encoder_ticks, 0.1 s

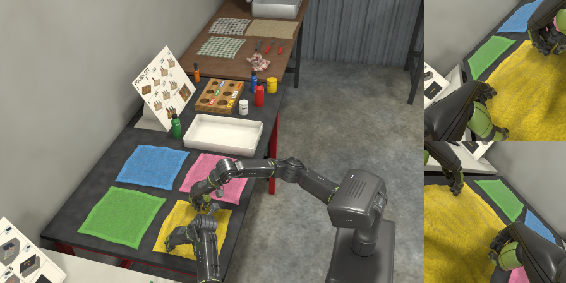R joints 82 36 -63 84 -117 78 -154, 613 -166 16, 1 0 -100, 96 29 1, 6, tips 15 37 124, 21 57 125, 4 59 125, -12 53 122, -27 56 109. L joints 92 20 -79 84 60 -81 56, 593 32 16, 0 0 -100, -99 12 0, 75, tips 15 -2 124, 21 -92 126, 4 -91 125, -13 -93 122, -27 -91 109. Torso joints 219. Base. Camera 101 821 1206, 32 -72 -61, -93 -36 -6
2976,2455,1335,3009,717,2932,301,6,15,37,124,21,57,125,4,59,125,-12,53,122,-27,56,109,3094,2276,1151,3000,2728,1129,2685,75,15,-2,124,21,-92,126,4,-91,125,-13,-93,122,-27,-91,109,219,0,0,2048

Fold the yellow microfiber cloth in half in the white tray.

2976,2455,1335,3007,717,2931,300,8,15,35,124,21,58,125,4,59,126,-12,53,122,-27,56,109,3089,2276,1149,2998,2726,1132,2685,75,15,-2,124,21,-92,126,4,-92,126,-13,-93,121,-27,-93,108,219,0,0,2048
